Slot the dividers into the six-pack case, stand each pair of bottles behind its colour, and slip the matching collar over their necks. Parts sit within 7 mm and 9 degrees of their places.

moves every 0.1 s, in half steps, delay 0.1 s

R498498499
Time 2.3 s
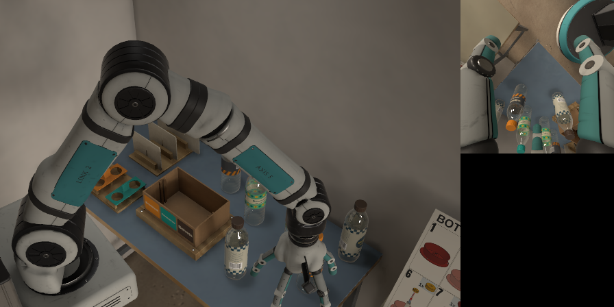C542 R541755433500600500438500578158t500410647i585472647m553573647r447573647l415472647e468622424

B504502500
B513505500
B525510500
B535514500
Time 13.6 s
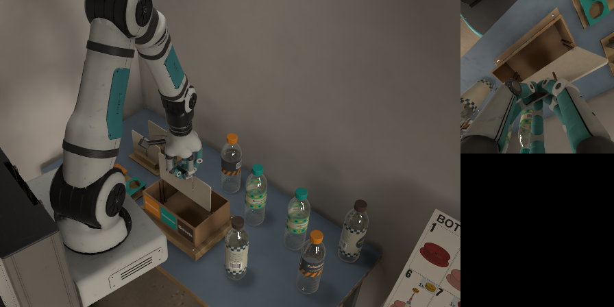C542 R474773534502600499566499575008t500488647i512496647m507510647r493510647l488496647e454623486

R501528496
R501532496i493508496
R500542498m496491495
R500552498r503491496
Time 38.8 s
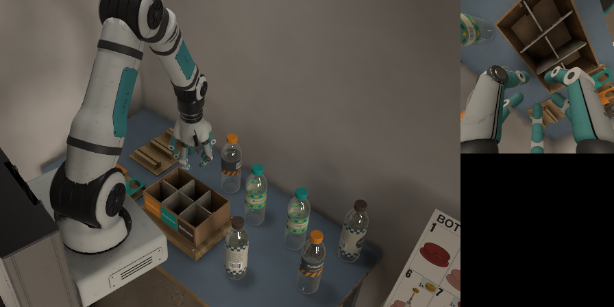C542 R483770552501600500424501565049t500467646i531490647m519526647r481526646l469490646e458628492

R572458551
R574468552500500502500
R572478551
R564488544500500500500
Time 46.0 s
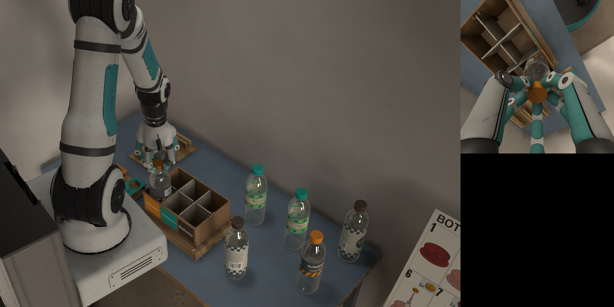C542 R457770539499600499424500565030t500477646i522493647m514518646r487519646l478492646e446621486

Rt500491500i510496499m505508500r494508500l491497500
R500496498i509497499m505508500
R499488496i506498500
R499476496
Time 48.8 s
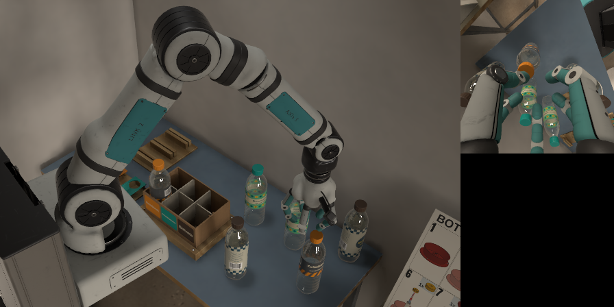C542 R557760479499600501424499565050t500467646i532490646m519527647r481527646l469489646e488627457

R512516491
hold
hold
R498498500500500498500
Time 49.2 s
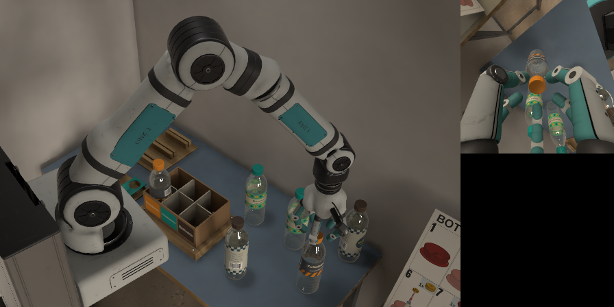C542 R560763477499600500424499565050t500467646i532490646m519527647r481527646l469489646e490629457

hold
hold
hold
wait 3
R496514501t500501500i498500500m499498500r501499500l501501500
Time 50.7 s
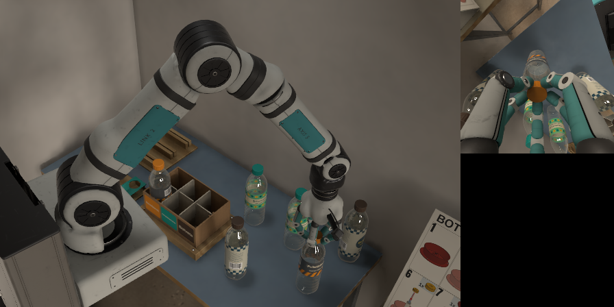C542 R559770478500600500424500565027t500478646i521493646m513517646r487518646l479493646e493632459

hold
hold
R500486498t500508496i488504494
R498470499
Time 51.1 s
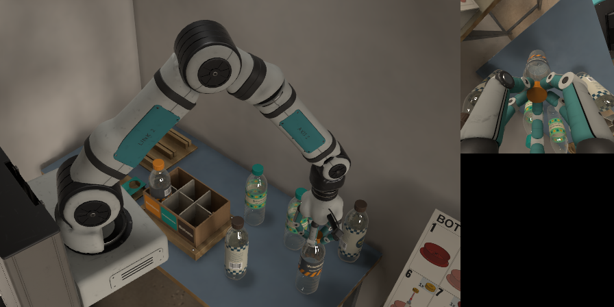C542 R559770478500600500424500565026t500479645i520493645m512517645r488517645l480493646e493631459

R491448504
R479432513
R458428531
R439434548
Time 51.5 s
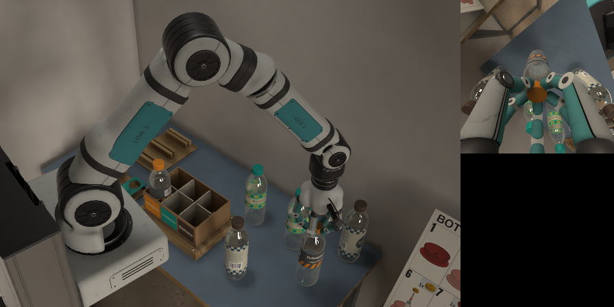C542 R557758480500600500424500565026t500479645i520493645m512517645r488517645l480493646e484624458

R426448559
R418460563
R415470566
R415476566
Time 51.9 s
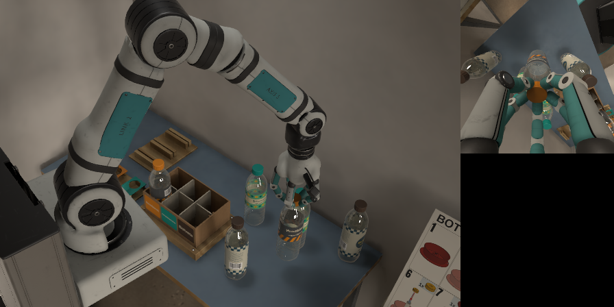C542 R541748493501600500424501565026t500479645i520493645m512517645r488517645l480493646e470617460

R415478566
R415478566
R415478566
R415478566
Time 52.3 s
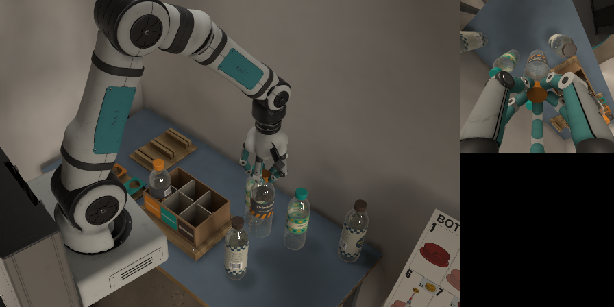C542 R522743508501600500424501565026t500479645i520493645m512517645r488517645l480493646e459614461

R415478564
R415478566
R415478566
R415478566
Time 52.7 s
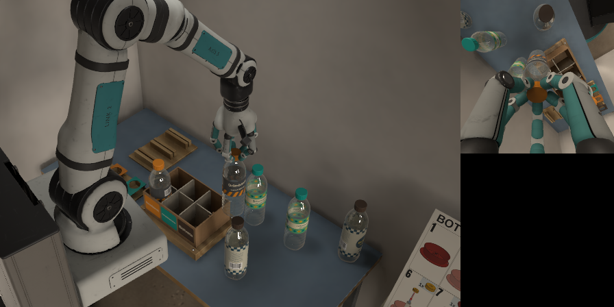C542 R504739523501600500424501565026t500479645i520493645m512517645r488517645l480493646e452613462

R417478565t500509496i489503495m494489495r506489494l513504494
R417478565
R416480568
R415486566
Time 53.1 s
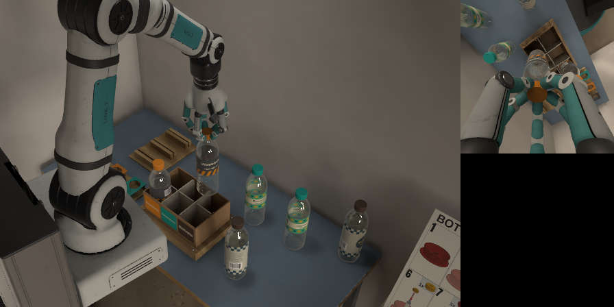C542 R486734537501600500424501565026t500479646i520493645m513516646r488517645l480493646e447613464

R419500565
R427516557
R451528536
R476532518
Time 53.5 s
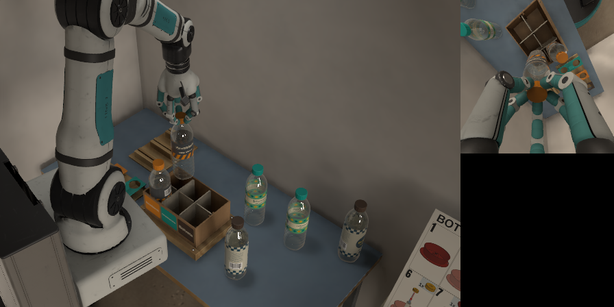C542 R469736551501600499424501565026t500478646i520493646m513516646r488517645l480493646e445615472

R493522504
R498506499
Rt500509495m493490493r505489494l513503493
hold
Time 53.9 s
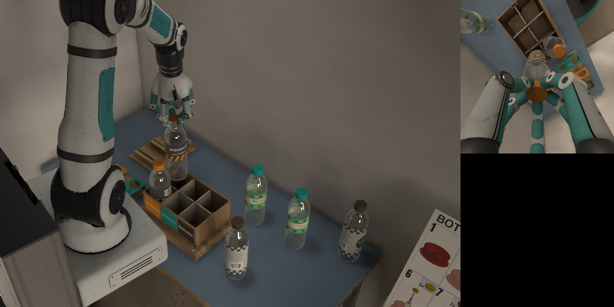C542 R468740553500600500424500565026t500478646i520493646m513516646r488517645l480493646e446616474

hold
hold
R501498498
hold
R501498496
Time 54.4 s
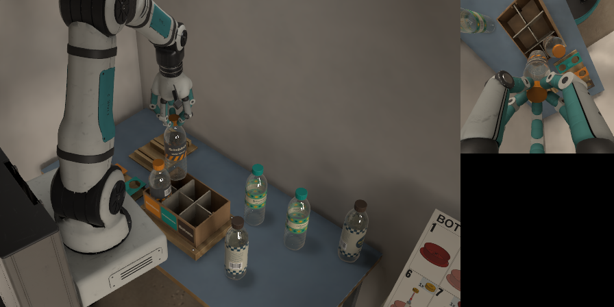C542 R468740553500600500424500565026t500478645i520493646m512516645r488516645l480493646e446616474

hold
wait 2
R501510498
R501520498
R501524496500500498500
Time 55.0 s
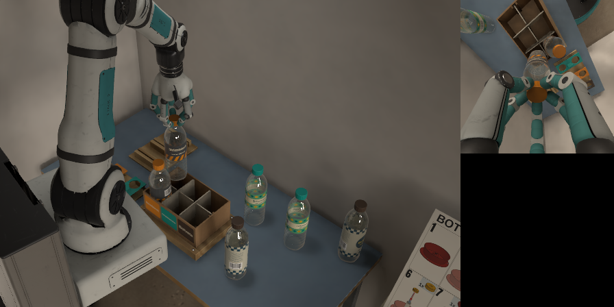C542 R468742552500600500424500565026t500478645i520493646m512516645r488516645l480493646e446616475

R501524496
R501528498502500500500
R500532498
R500540498
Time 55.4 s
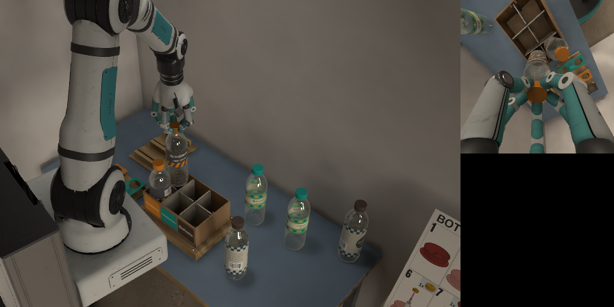C542 R468748552501600500424500565026t500478645i520493646m512516645r488516645l480493646e447618479

R499550496t500510495m494490495r506490495l513504493
R499556496
R499556496
R499552496
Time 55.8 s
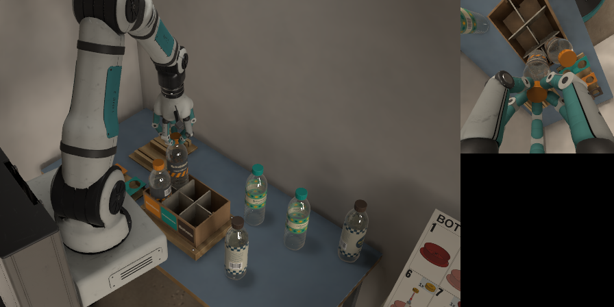C542 R468759552501600500424500565026t500478645i520493646m512517646r488517646l480493646e449622486

R501546496
R501534498
R500522498
R499510496
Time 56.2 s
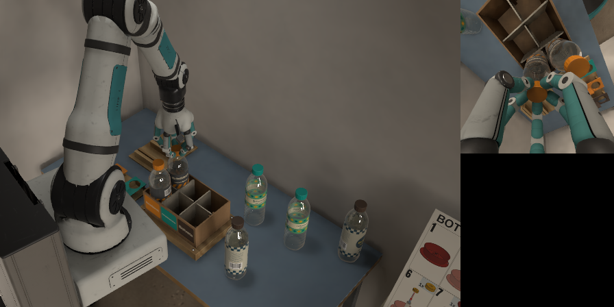C542 R468768552501600500424500565026t500478645i520493646m513517646r488517646l480493646e451626492

hold
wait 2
R500500498t500505497i494501497m497494497r503495497l507502496
Rt500499500i499500500m500499500r500499500l501500500
R500502498i501500500m500501500r500501500l499500500
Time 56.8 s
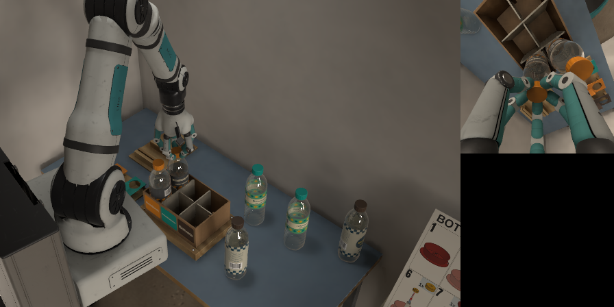C542 R468769552501600500424500565028t500477646i521492646m513517646r487517646l479492646e451626492

Ri501500500m501501500r499501500
Rt500499500i501500500m501501500l499500500
Ri501500500m501501500r499501500
Rt500495500i505498500m503505500r497504500l495498500
Rt500490500i510497500m505508500r494508500l490497500
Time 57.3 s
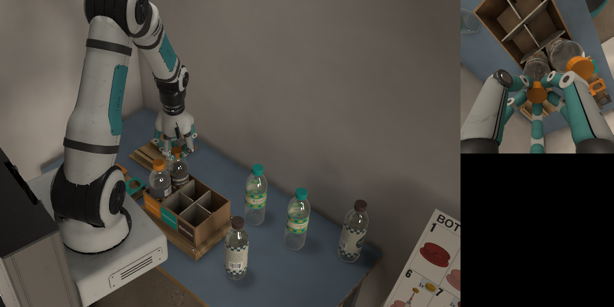C542 R468770552501600500424500565032t500475646i523492646m514519646r486519646l478492646e451626492

R499492496t500492500i508498500
R499484496t500495501i506499501
R501468498m502503501r498503501
R503450497
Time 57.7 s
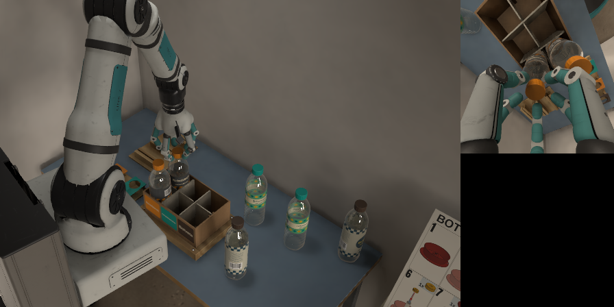C542 R468766552501600500424500565048t500467646i531490646m519526646r481526646l469489646e450624490

R526442490
R561446479
R588460475
R602478471
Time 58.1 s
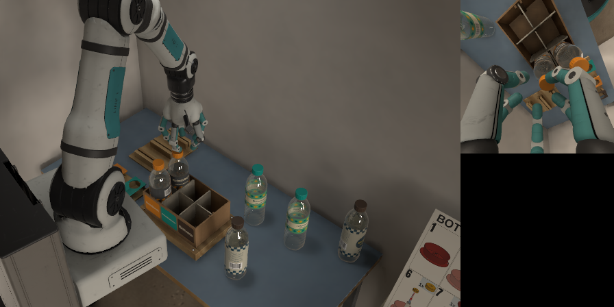C542 R480756549500600501424500565050t500467647i531490647m519527647r481527647l468489646e453620482

R606494470
R606502470
R606506468
R606508468
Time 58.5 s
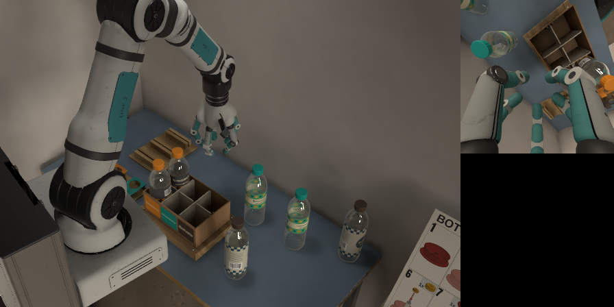C542 R503756543500600501424500565050t500467647i531490647m519527647r481527647l468489646e462622481

R602512469498500500500
R596520473
R577526477
R550530484
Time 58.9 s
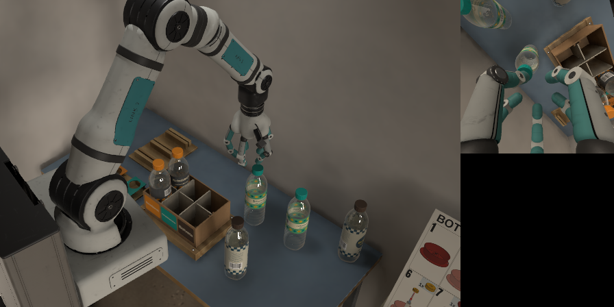C542 R523760538499600500424499565050t500467647i531490647m519527647r481527647l468489646e473628482

R522522490
hold
hold
hold
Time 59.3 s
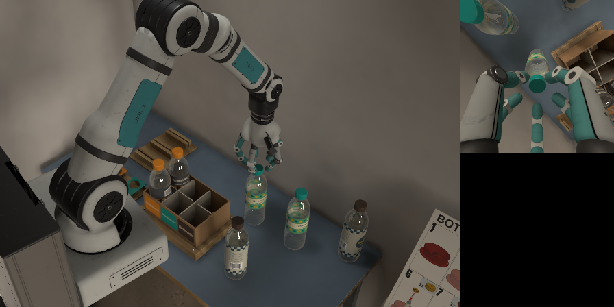C542 R526763537500600500424500565050t500467647i531490647m519527647r481527647l468489646e476629483

hold
R500514498t500502500i498500500m498498500r501498500l501501501
R500528498t500505500i494501500m496495500r503495500l504502501
R500530498t500509500i491502500m494492500r505492500l507503500
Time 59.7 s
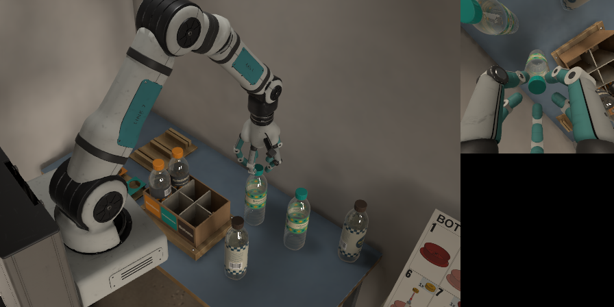C542 R525767537500600500424500565046t500469647i530490647m518525647r481525647l469490647e477631485

R499522496t500511500i489503500m494491500r507491500l510503500
R499512496t500510500i493503500m497495500r505494500l511504500
Rt500505500i495502500m496495500r504495500l505502500
Rt500500499i496502499m499499499r501499499l506502499
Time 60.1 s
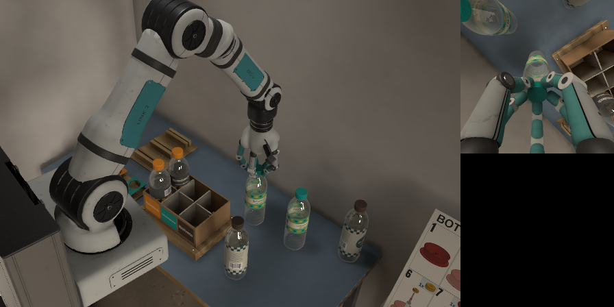C542 R526770537500600500424500565028t500479647i521493647m513518648r487519648l478493648e478632486

Rt500504498i495502497m496494497r504494497l504501497
Rt500508496i490503495m493490494r507490494l510503495
Rt500512494i485505491m490486491r510486491l515505491
Rt500508496i489503495m493490494r507489494l510503495
Rr507490494
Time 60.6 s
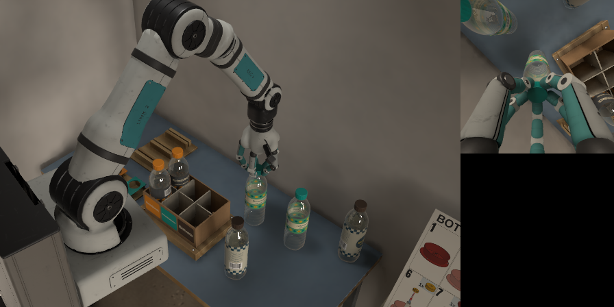C542 R525770537500600500424500565026t500480646i519493646m513517647r487517647l480493646e478633486

hold
R500492498
R500480498
R499462496
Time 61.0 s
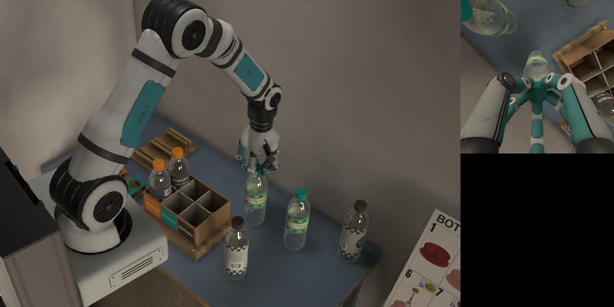C542 R525769537500600500424500565026t500479646i520493647m513517647r487517647l480493646e477632485

R499446496
R497426497
R489410497
R473404492
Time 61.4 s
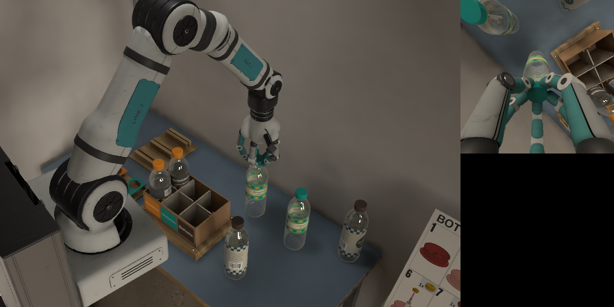C542 R525756537500600500424500565026t500479646i520493647m513517647r487517647l480493646e471625479

R454408488t500509496i488504493m492489493r508489493l510505494
R433426487500500500500t500510496i486505493m491488493r509488493l512505494
R416450485t500511495i485505492m490487492r510487492l513506493
R405472482
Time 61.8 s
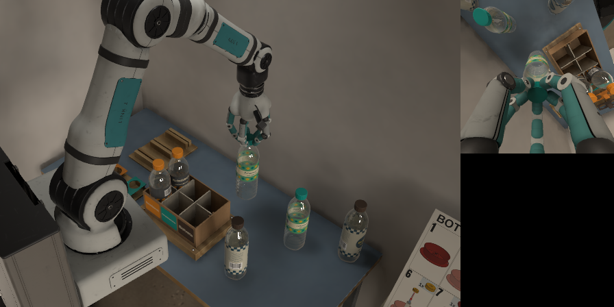C542 R513739535501600500424500565026t500479646i519493646m513517647r488517647l480493646e458616469

R398490479
R396504480
R396510480
R401510481
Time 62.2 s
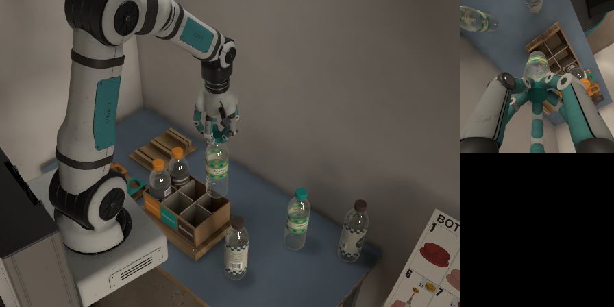C542 R492737531501600500424501566026t500480646i519493646m513517647r488517647l480494646e448612461

R407508481
R422506484
R441504487
R465504492
